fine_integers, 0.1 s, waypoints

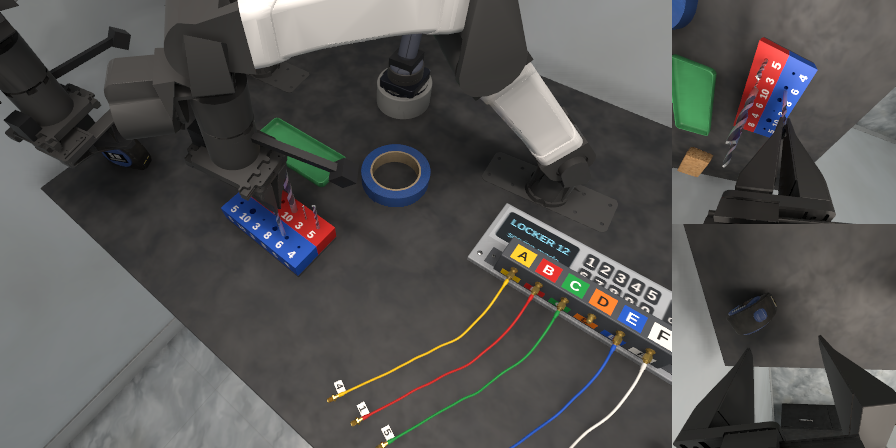R 399 -294 118, -2 -4 -100, -12 99 -3, 75. L 370 12 123, 1 -14 -99, 99 12 -1, 5. Camera 557 279 575, -39 -34 -85, -57 82 -7
39895,-29423,11759,1857,-31151,546,7500,36975,1216,12291,20166,22747,-1492,466

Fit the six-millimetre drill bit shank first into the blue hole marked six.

39896,-29421,11759,1859,-31151,546,7500,36970,1297,12302,19914,22982,-1392,0
